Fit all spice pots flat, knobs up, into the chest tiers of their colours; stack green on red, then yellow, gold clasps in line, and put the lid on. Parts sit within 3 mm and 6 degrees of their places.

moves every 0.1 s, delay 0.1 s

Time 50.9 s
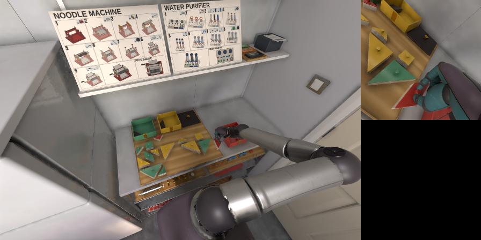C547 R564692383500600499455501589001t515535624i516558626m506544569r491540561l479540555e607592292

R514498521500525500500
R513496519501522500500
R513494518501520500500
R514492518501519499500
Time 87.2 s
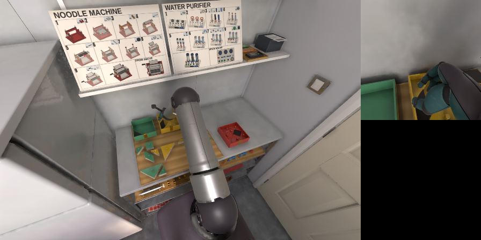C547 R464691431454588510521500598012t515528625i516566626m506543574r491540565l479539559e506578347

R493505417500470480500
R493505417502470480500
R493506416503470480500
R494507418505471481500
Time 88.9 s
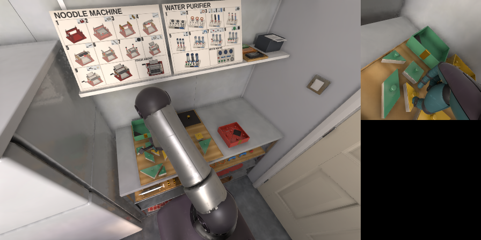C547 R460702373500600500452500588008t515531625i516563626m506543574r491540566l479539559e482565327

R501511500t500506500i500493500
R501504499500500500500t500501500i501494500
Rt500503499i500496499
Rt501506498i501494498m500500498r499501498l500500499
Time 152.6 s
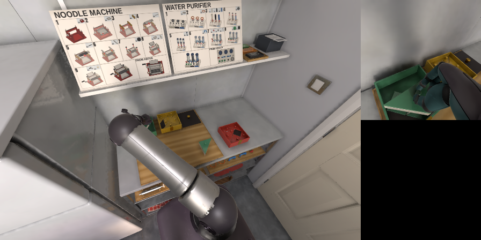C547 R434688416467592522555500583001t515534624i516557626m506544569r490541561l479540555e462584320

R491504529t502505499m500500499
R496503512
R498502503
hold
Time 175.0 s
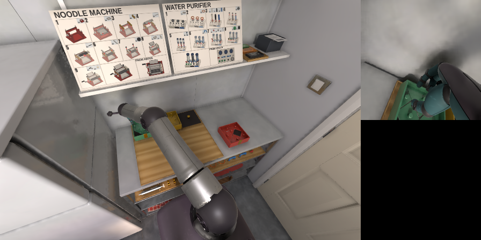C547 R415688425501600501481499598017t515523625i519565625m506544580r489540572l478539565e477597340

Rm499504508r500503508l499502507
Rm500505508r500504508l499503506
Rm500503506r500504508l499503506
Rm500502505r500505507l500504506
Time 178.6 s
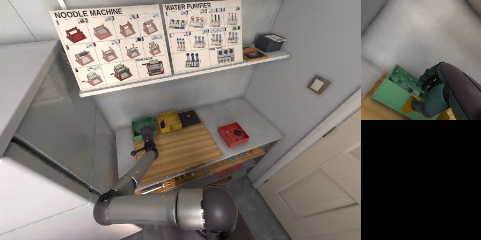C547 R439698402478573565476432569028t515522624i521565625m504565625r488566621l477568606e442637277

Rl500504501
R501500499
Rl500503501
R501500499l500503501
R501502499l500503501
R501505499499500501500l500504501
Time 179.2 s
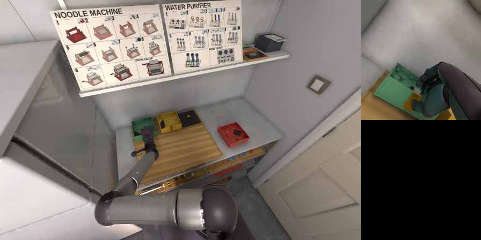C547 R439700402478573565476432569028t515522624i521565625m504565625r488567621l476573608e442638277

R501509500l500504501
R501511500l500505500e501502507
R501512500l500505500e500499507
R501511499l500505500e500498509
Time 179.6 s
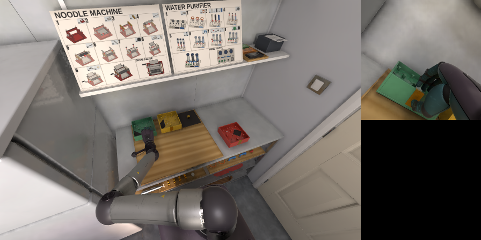C547 R439702402477573564476432570028t515522624i521565625m504565625r488567621l475577610e442639278

R501509499l500504500e500497510
R502505500l500504500e500496509
R501502500l500504500e499494505
R501501499500500500500m499500500r499499501l500504500e500498505
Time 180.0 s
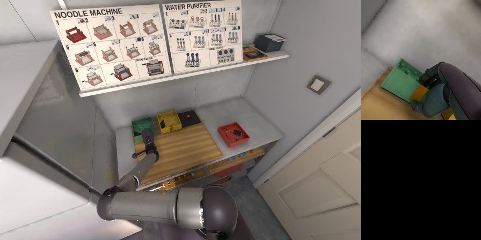C547 R439705402477573564476432569028t515522624i521565625m504565625r488567621l474583610e442638281

Rl499505499
R501501500r498498501l499507498
Rr499497501l499507498
Rm501500500r500499500
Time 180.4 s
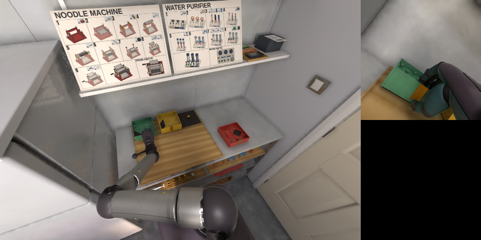C547 R439706402477573564476432569028t515522624i521565625m504565625r487567622l473589609e442637281

Rr501501499
Rt500510500i501494500m501494500r501493499
Rt501520498i501487496m500487494
Rt502524495i500487495m500487494r500494500
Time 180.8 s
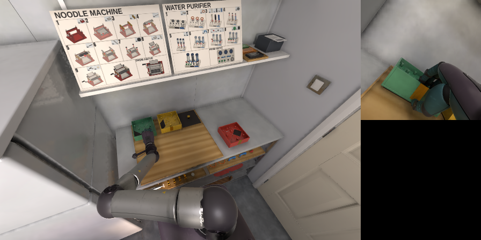C547 R439706402477573564476432569021t515526625i521562625m504562625r487563622l472593608e442637281

Rt503525493i499487495m500488493r500497500
Rt504529488i499487494m501488493r500497499
Rt503529488r500496499
Rr500495498
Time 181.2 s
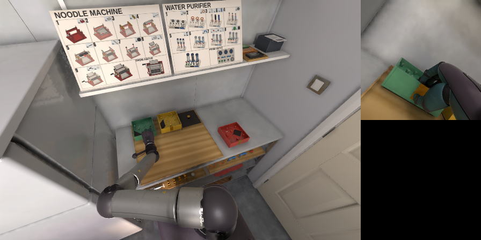C547 R439706402477574564476433570008t516535624i522558623m504558623r487560622l472593608e442637282

Rt502528488r500495497
Rr501495497
Rr501494497
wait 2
Re500499501
Re498483513
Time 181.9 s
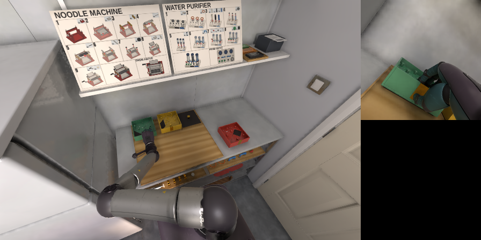C547 R439706402477574563476433570007t516535624i522558623m505558623r487559621l472593608e442636282

R501499499e498466529
Re501457541
Re506454548
Re512456553
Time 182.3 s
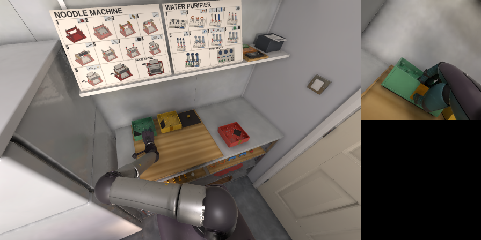C547 R439706402477574563476433570007t516535624i522558623m505558623r487559621l472593608e442627290

R501499499e518459555
Re523464555
Re528469555
Re532473553
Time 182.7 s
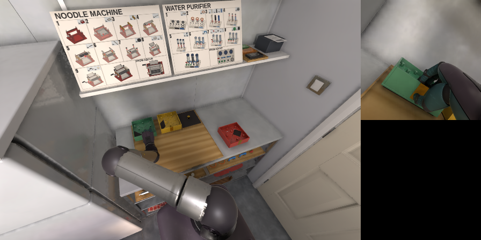C547 R439707402478574563476433570007t516536624i522558623m505558623r487559621l472593608e447612307

Re537477553
Re541482552
Re545487551
Re548493549
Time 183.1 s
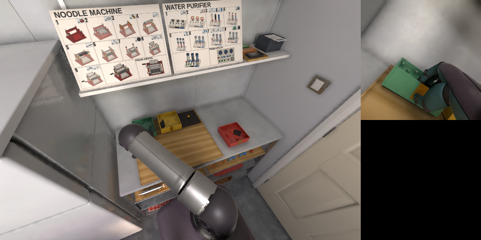C547 R439706402478574563476433570007t516536624i522558623m505558623r487559621l472593608e459603325

Re550499546
Re552505543
Re554510540
Re554515536
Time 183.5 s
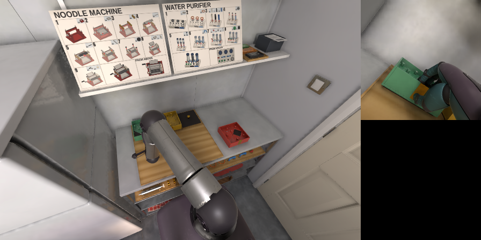C547 R439706401478574563476433570007t516536624i522558623m505558623r487559621l472593608e475601340

Re556521533
Re557525529
R501498499e546522521
R502496498502499501500
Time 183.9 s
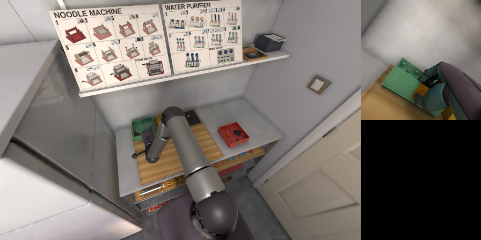C547 R439706401478574563476433570007t516536624i522558623m505558623r487559621l472593608e494606352

R502493496502498501500
R503490493502497501500
R504483492502497501500
R506478491502497501500
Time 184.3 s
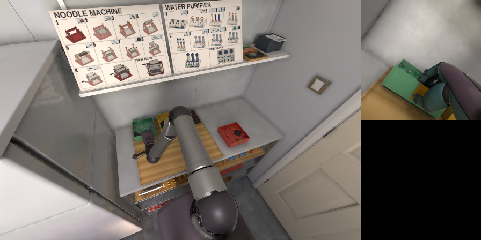C548 R439705400476574562474433570008t516535624i522558623m505557623r488558621l472593608e502608354

R506471491502497501500
R506468491
R507468492
R512470493
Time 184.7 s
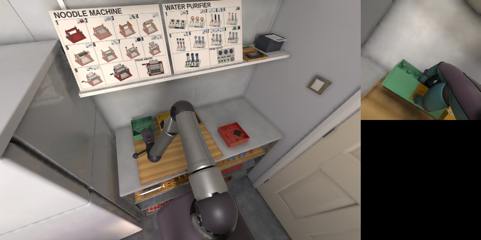C548 R440697397474574562472433569008t516535624i522558623m505557623r488558621l472593608e504600354

R520475494502500500500
R529479495
R539485496
R549490497e530491502
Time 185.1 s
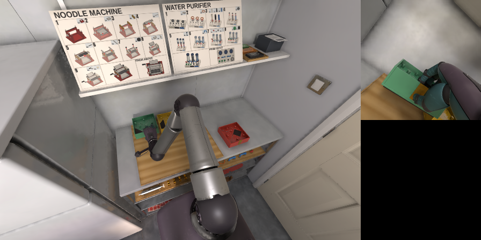C547 R447689395474575561472433569008t516535624i522558623m505557623r488558621l472593608e508591353

R555494497e532493502
R558496497e534494502
R559497497502499501500
R560498497
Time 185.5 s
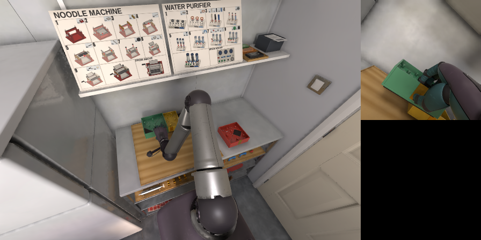C548 R465688394474575561472433569008t516535624i522558623m505557623r488558621l472593608e519587353

R560498497
R560498496
R560497496
R560497497
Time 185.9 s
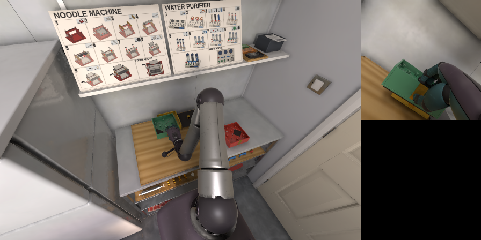C547 R484688393474575561471433569008t516535624i522558623m505557623r488558621l472593608e530584352

R560497497
R559498497501500501500
R559498496
R559498497
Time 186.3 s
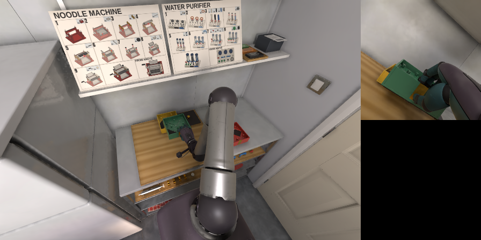C547 R504688392473575561471434569008t516535624i522558623m505557623r488558621l472593608e540582350

R560497497502499500500
R560497497
R560497496
R559498496
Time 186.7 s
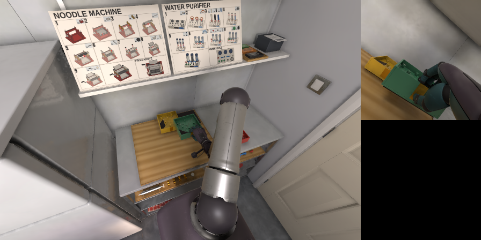C547 R524688391473575560470434569008t516535624i522558623m505557623r488558621l472593608e550580347

R559498496
R559498497
R559498497
R559497497503500501500
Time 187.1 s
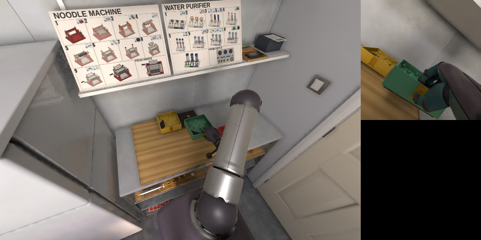C547 R544688390473575560470434569008t516535624i522558623m505557623r488558621l472593608e558581344

R559497496
R559497496
R559497496
R559498496
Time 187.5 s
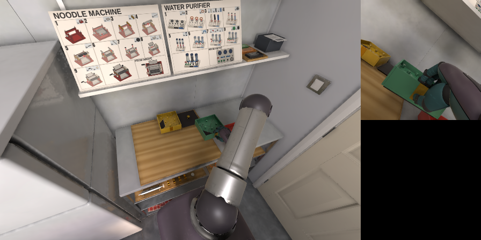C547 R563688390473575561470433569008t516535624i522558623m505557623r488558621l472593608e567583340

R559497496
R558497496
R558497496
R557498496502499500500
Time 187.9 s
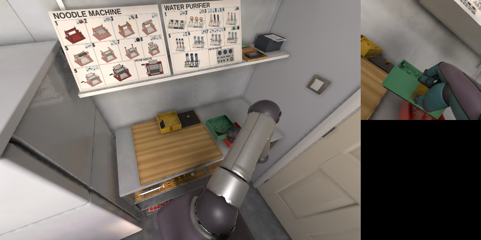C547 R583688389473575561470433569008t516535624i522558623m505557623r488558621l472593608e574587337

R552499496
R546501497
R536503497
R526504498
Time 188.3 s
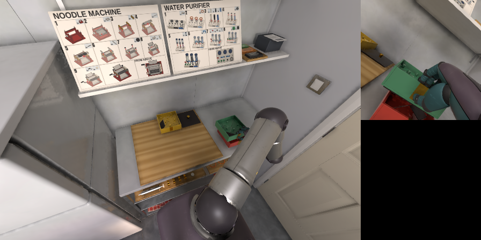C547 R600689388472575560469434568008t516535624i522558623m505557623r488558621l472593608e581593333

R515503498
R508502498
R503501498
hold
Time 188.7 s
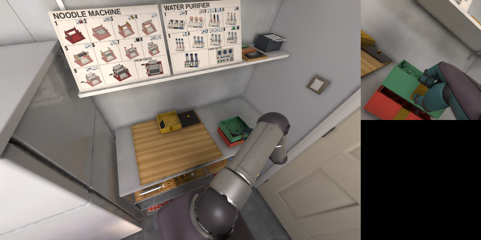C547 R606691387472575560469434568008t516535624i522558623m505557623r488557621l472593608e585597332

hold
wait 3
R499497498
R498496498
hold
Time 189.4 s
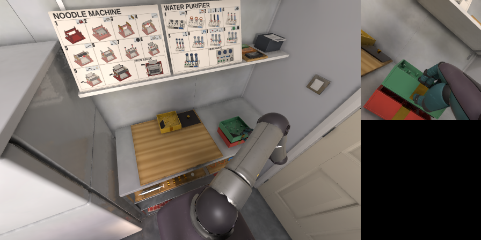C547 R606691387472575560469434568008t516535624i522558623m505557623r488557621l472593608e585598332

hold
hold
R500500498505501502500
R500503498506501503500
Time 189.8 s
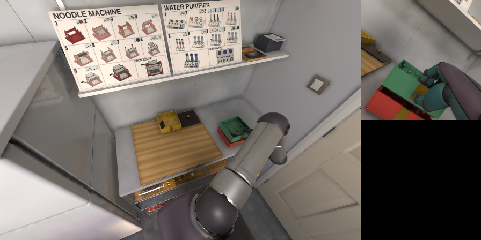C547 R605691387472575560470434568008t516535624i522558623m505557623r488557621l472593608e585597332

R500505497507501503500
R500506498506501503500
R499505498
R499504498
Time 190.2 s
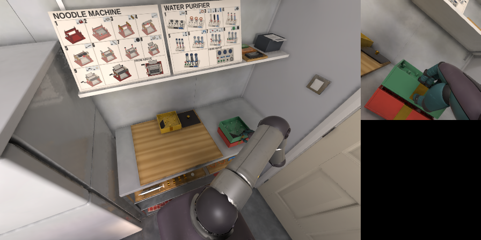C547 R606693387471571564472430565008t516535624i522558623m505557623r488557621l472593608e587601331

R500502497
hold
R500498497501500500500
R499497498499500499500
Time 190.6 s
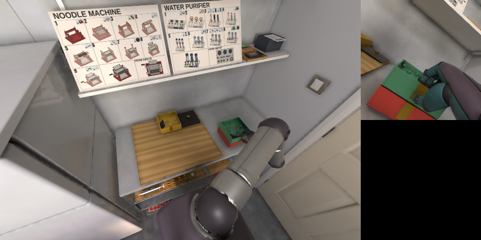C547 R606695387471571565473429565008t516535624i522558623m505557623r488557621l472593608e588603331

R499498499
R499500500
hold
hold
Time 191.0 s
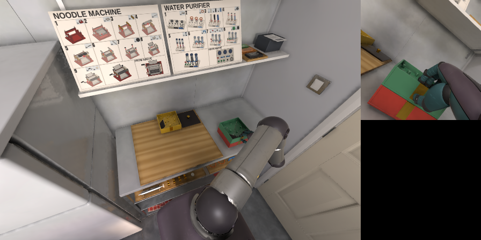C547 R606696387472573563472431567008t516535624i522559623m505557623r488557621l472593608e587602331

hold
Rt500489500i500506500m501507499r501506499
Rt501484499i499506499
Rt502484499i498506499r502506499
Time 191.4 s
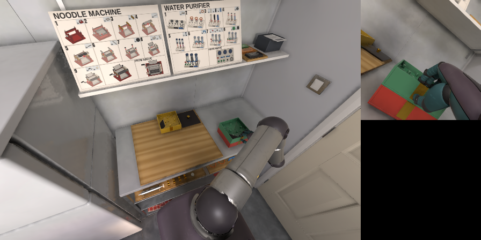C547 R606696387472573563472431567009t516534624i522559623m505558623r488558621l472593608e587602332

R499502499499500500500t500483499i499506499m500508500r500508500
R499502499t499496500i500504501m499504502r499505501
Rt498503501i500499502m499501503r498502502
Ri500496501m499498502r498499502
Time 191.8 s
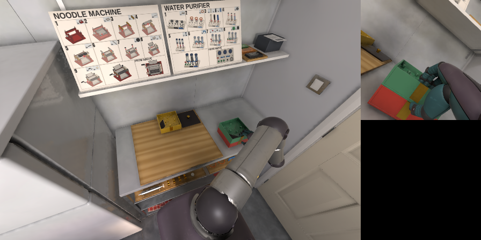C547 R606696388472572563472431567037t517515623i521567622m506567622r489567620l473594608e587603332

Rt499505501i500498501m499498501r498497502
Rr498499502
Rr499500501
Rr501501500
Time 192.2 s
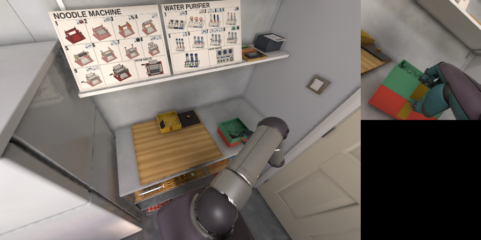C547 R606696387472573563472431567028t515522625i521565624m504565625r486565623l472593608e587602332

Rr503503498
Rr503505498
Rr503506498
R499496499
R499490499r499502501
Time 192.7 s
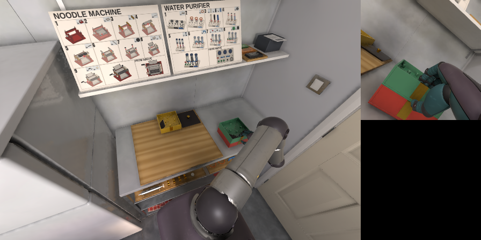C547 R606696387472573563472431567028t515522625i521565624m504565625r489568620l472593608e587602332

R500479499r497498502
R500466499i500500501r497496502
R496458500r499496501
R489456502m500499501r500498500
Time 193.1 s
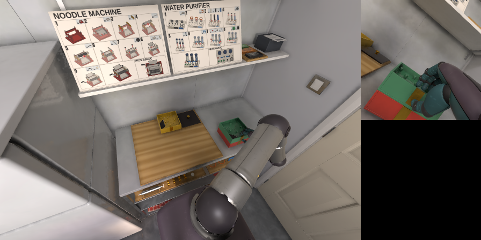C547 R606692387472573563472431567028t515522625i521565624m504565625r488570621l473593608e586598331

R474462505i500499500e480459500
R454473510500501500500e474462504
R435484514500502500500
R421494518
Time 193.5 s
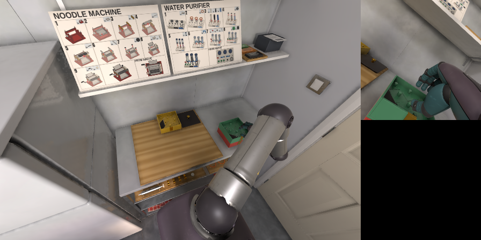C547 R599677389472573563472431567028t515522625i521565625m504565625r487567622l472593608e579584332

R415500519500502500500
R413506520500502500500
R412509519
R412511519500502499500
